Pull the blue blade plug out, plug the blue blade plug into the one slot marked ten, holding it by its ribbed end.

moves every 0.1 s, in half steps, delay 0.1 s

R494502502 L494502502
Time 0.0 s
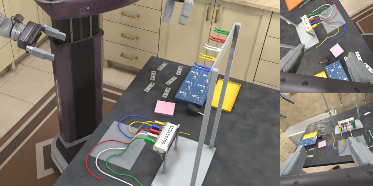C539 R436688538595526482476522405094e360608540 L535675563476580446453539579094e522565614

R494504498498500500500
R496508494494498502500
R498514488486496506500
R501524478478492511500
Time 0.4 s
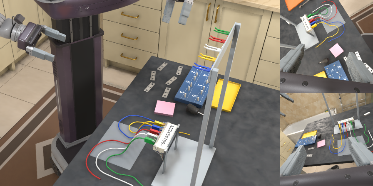C539 R436689537594527482476518405094e361608539 L535675564476580446453539579094e522565614

R503534468468488515500
R507542460459486517500
R512546454451482522500
R518552447443478526500
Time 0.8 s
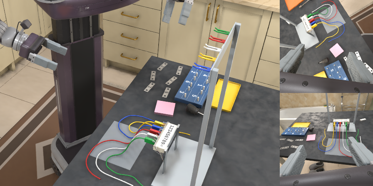C539 R439697529593534483486489402094e367611531 L535675563476580446453539579094e522565614

R526558441435472528500
R536560437427468530500
R546558434421466533500
R554556434417462533500
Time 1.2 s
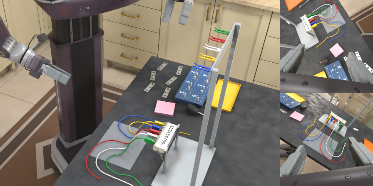C539 R447709516588545483515441420094e382616518 L535675563476580446453539579094e522565614

R564554438413458533500
R574550443411456533500 L494502500
R582544449413456531500
R587536457413454531500
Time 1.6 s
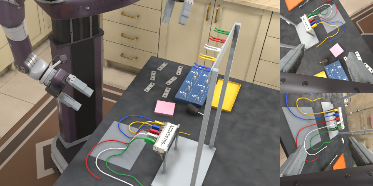C539 R463721503582553479550415482094e406622510 L535675563476580446453539579094e522565614

R591530469413454531500
R593526479417456527500e631516528 Le526508489
R590520489425460525500
R584514497429464522500
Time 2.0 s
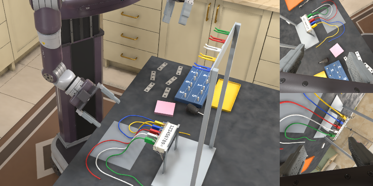C539 R484727497579555473560439552094e430627511 L535675563476580446453539579094e522565614

R578510503435466520500
R568506508445470518500
R556504512452476516500
R544502513460482511500
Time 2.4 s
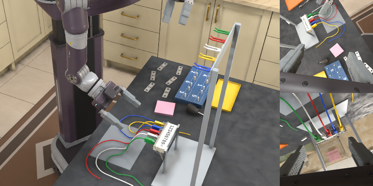C539 R501729498579552468548480585094e447630518 L535675564476580446453539579094e522565614

R534500511470486507500e545506533
R520502507482490505500e531504527
R506500504492496502500
R498500502
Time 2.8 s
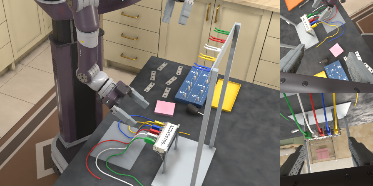C539 R508730500579550465540500591094e454632524 L535675564476580446453539579094e521565614

R496502500
hold
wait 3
R492502500
hold
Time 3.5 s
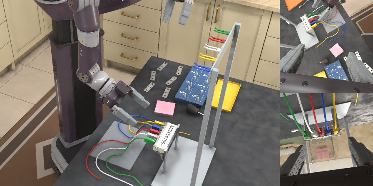C539 R508730500579550465541500591094e455632524 L535675564476580446453539579094e521565614

R494502500
hold
hold
R510512500500498500460
R524524497500498500460
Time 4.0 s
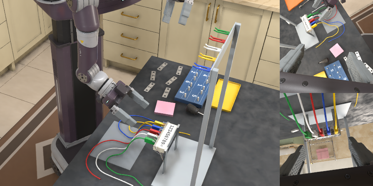C539 R508730500579550465541500591094e454632524 L535675563476580446453539579094e521565614

R528526495500500500460
R528522493500500500460
R524518495500500500472
R516512495
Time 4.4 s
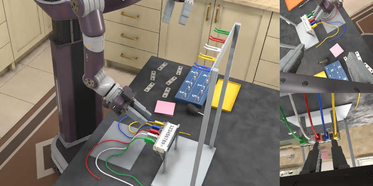C539 R514735499580550466540500592013e458638525 L535675563476580446453539579094e521565614

R508506496
R504504498
R502502498
hold
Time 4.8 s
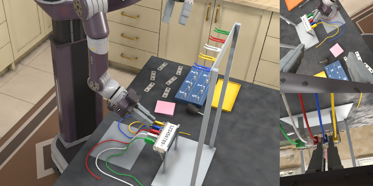C539 R518736498580550466540500592012e460640526 L535675564476580446453539579094e521565614

hold
hold
R496502500
R500504500
R502504498
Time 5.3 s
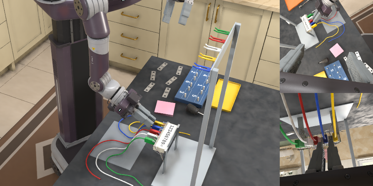C539 R518736498579550466540500592012e461640526 L535675564476580446453539579094e521565614

R504504498
R504502498
R502502498
R502502498
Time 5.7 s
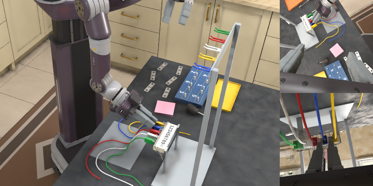C539 R520737497579550466540500592012e461640526 L535675563476580446453539579094e521565614

hold
hold
hold
R496500500498500500488
hold
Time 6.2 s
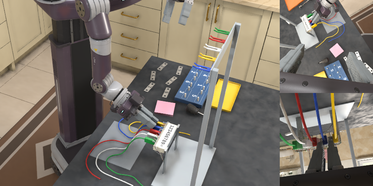C539 R520737497579550466540500592012e462641527 L535675564476580446453539579094e521565614

hold
hold
R492502502
R488502504
R482502507
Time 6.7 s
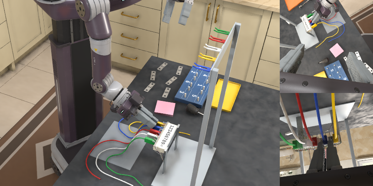C539 R520737497579550465540501592009e462641527 L535675563476580446453539579094e521565614

R474502511
R470502513
R474502511
R480494507
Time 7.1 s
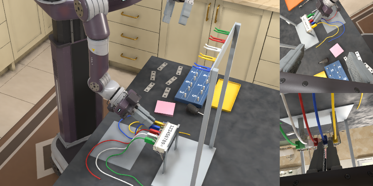C539 R517737499579550465540501592009e460640526 L535675564476580446453539579094e521565615

R482482505
R484472495
R481468481500500498500
R475474463
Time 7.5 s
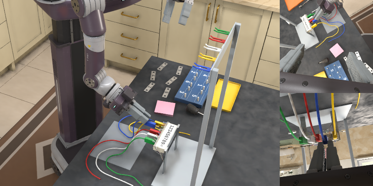C539 R513733499579550465540501592009e458636525 L535675563476580446453539579094e521565614

R468486445
R468500435
R470512437
R476522453
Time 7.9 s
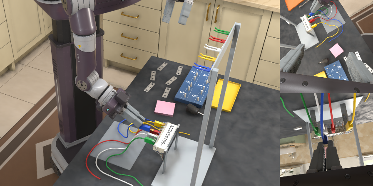C539 R508730488580549465540500592009e451634519 L535675564476580446453539579094e521565614

R489532476
R502532494
R506522502
R506512502
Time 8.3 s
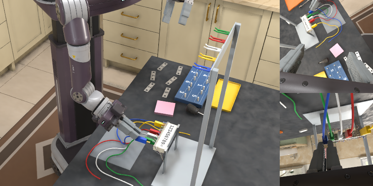C539 R506736481580549465540500592009e448641517 L535675563476580446453539579094e521565614

R506508500
hold
R500500500
hold
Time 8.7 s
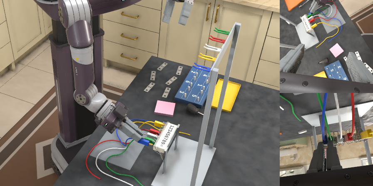C539 R508737481580549465540500592009e449643517 L535675564476580446453539579094e521565614

hold
hold
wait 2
R498502498
R502500498
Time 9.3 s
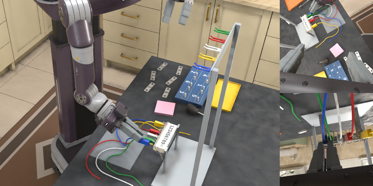C539 R509737481580549465540500592009e450642517 L535675563476580446453539579094e521565614

R504500498
R504500498
R502500498
R504500498
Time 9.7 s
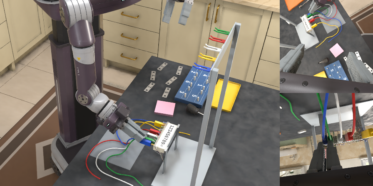C539 R510737481580549465540500592009e450642517 L535675564476580446453539579094e521565614

R506500496
R506500496
R504500496
hold
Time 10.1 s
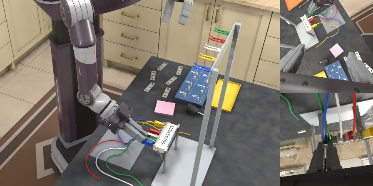C539 R511737480580550465540500592009e451642517 L535675564476580446453539579094e521565614

hold
R498500498
R496500500500500500510
R496500500500500500505
hold
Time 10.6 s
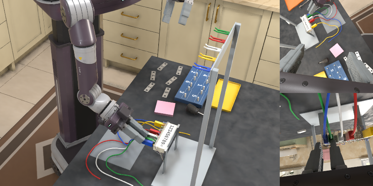C539 R511737480580550466540500592018e451642517 L535675563476580446453539579094e521565614

R492502502
R488502504
R484500505
R482500503
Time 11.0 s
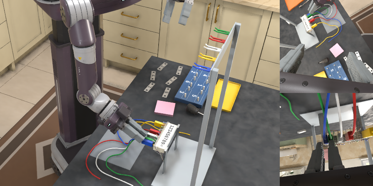C539 R510737480580550465540500592014e451642517 L535675564476580446453539579094e521565614

R484500495
R490500486
R494500486
R498502492
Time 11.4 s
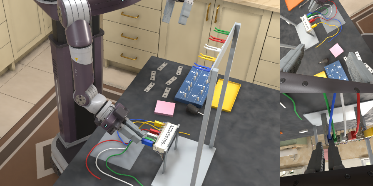C539 R508737478580550465540500592014e449642516 L535675564476580446453539579094e521565614

R504502496
R508500496
R508498496
R508498494
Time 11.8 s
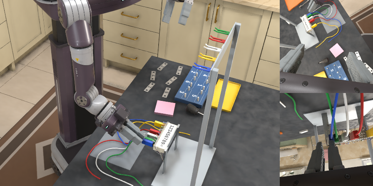C539 R509737478579550466540500592014e449642516 L535675564476580446453539579094e521565614

R512500494
R516500491498500498500
hold
hold
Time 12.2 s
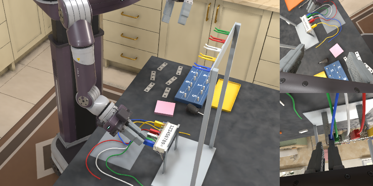C539 R511737477579550466540500592014e450643516 L535675564476580446453539579094e522565614

R508498496
hold
hold
R498500500
R484498507
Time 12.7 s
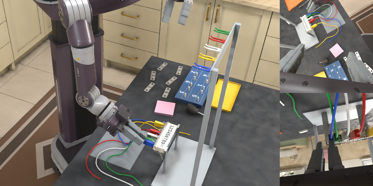C539 R510737477579550466540500592013e450642516 L535675564476580446453539579094e522565614

R468492515
R459478517500500498540
R451470520500500500540
R449464522500500500540
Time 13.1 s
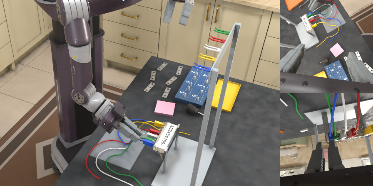C539 R506734479580550465540500592025e447639516 L536675563476580446453539579094e521565614

R455466520500500498540
R464474515
R474482511
R482488507
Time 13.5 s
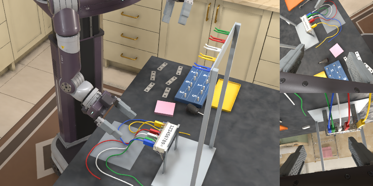C539 R496727483580549465541500591094e441631516 L535675564476580446453539579094e521565614

hold
R494500500
hold
hold
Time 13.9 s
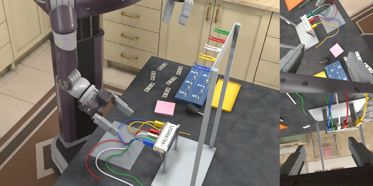C539 R495725484580549465540500592094e440629515 L535675564476580446453539579094e521565614

hold
hold
hold
hold
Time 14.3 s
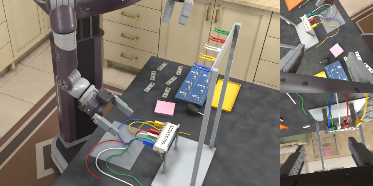C539 R495725484580549465540500592094e440629515 L535675563476580446453539579094e521565614

hold
hold
hold
hold
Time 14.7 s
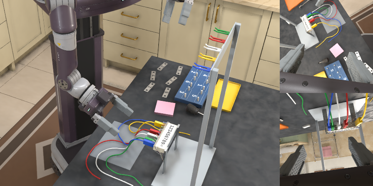C539 R495725484580549465540500592094e440629515 L535675564476580446453539579094e521565614

done
